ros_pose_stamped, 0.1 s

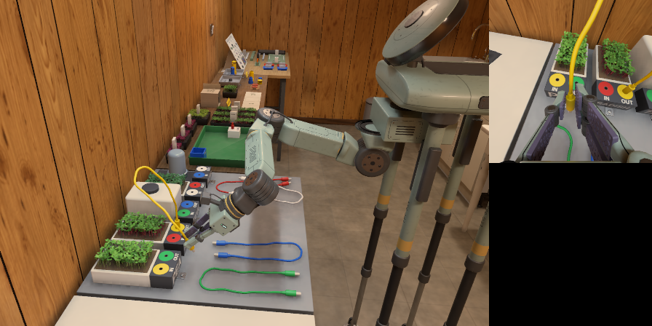R 760 377 117, 73 5 -68, 15 -99 8, 14. Base. Camera 560 1157 751, 7 -89 -45, -100 -9 2
pose: {position: {x: 0.7597, y: 0.3773, z: 0.1174}, orientation: {x: 0.912, y: 0.084, z: 0.401, w: 0.009}}
gripper: {position: 0.0144}
base: {forward: 0.0000, left: 0.0000, turn_left: 0.000}

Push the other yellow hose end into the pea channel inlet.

pose: {position: {x: 0.7897, y: 0.4083, z: 0.1264}, orientation: {x: 0.862, y: 0.019, z: 0.507, w: 0.004}}
gripper: {position: 0.0000}
base: {forward: 0.0002, left: 0.0001, turn_left: 0.000}
